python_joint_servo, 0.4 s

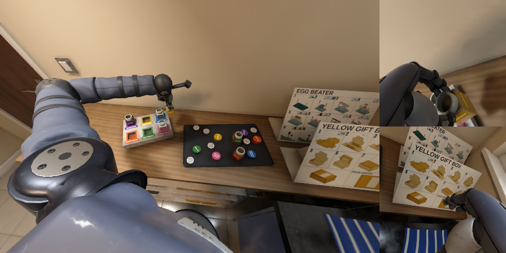R joints 58 105 -32 132 -86 73 -146, 378 -380 370, 0 0 -100, 100 0 0, 96, tips 15 -12 123, 21 106 124, 4 106 125, -13 107 122, -28 104 102. L joints 72 77 -81 116 45 -84 91, 496 430 174, 1 0 -100, -67 -74 -1, 31, tips 15 -22 125, 24 -68 126, 6 -68 125, -10 -42 56, -22 -42 51. Torso joints 837. Base. Head 34 50. Camera 114 43 634, 53 35 -77, 55 -83 0
right.servo_j([1.014, 1.832, -0.561, 2.298, -1.503, 1.276, -2.542])
right.gripper.move(0.096)
right.move_thumb(0.015, -0.012, 0.123)
right.move_index(0.021, 0.106, 0.124)
right.move_middle(0.004, 0.106, 0.125)
right.move_ring(-0.013, 0.107, 0.122)
right.move_little(-0.028, 0.104, 0.102)
left.servo_j([1.257, 1.338, -1.408, 2.024, 0.787, -1.460, 1.590])
left.gripper.move(0.031)
left.move_thumb(0.015, -0.022, 0.125)
left.move_index(0.024, -0.068, 0.126)
left.move_middle(0.006, -0.068, 0.125)
left.move_ring(-0.010, -0.042, 0.056)
left.move_little(-0.022, -0.042, 0.051)
torso.move(0.837)
base.move(0.000, 0.000, 0.000)
head.move(0.585, 0.879)

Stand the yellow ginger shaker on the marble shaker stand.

right.servo_j([1.013, 1.833, -0.563, 2.299, -1.505, 1.273, -2.543])
left.servo_j([1.227, 1.633, -1.374, 2.003, 0.893, -1.240, 1.362])
left.gripper.move(0.016)
left.move_thumb(0.017, -0.041, 0.120)
left.move_index(0.022, -0.057, 0.123)
left.move_middle(0.006, -0.061, 0.123)
left.move_ring(-0.011, -0.042, 0.057)
left.move_little(-0.021, -0.041, 0.051)
head.move(0.584, 0.879)
